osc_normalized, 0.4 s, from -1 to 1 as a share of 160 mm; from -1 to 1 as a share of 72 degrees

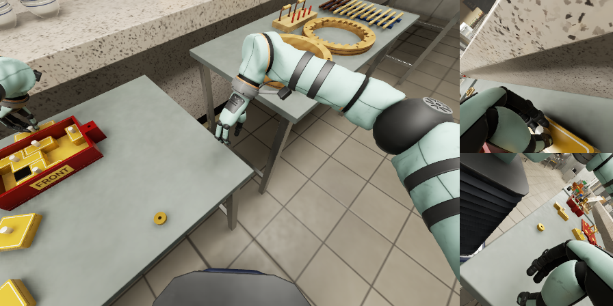R 509 16 92, 0 0 -100, -71 71 0, 22, tips 13 22 104, 20 57 105, 5 57 105. L 568 652 40, 0 0 -100, 29 -96 0, 7, tips 13 -29 104, 20 -47 105, 6 -50 105. Base. Camera 204 5 472, 55 3 -83, 4 -100 -1

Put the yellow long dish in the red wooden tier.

[0.000, 0.000, 0.000, 0.000, 0.000, 0.000, 0.44, 0.000, 0.000, 0.000, 0.000, 0.000, 0.000, 0.000, 0.000, 0.000, 0.002, -0.001, 0.009, 0.000, 0.000, 0.000, 1.00, 0.000, 0.000, 0.000, 0.000, 0.000, 0.000, 0.000, 0.000, 0.000, 0.000, 0.000, 0.000]
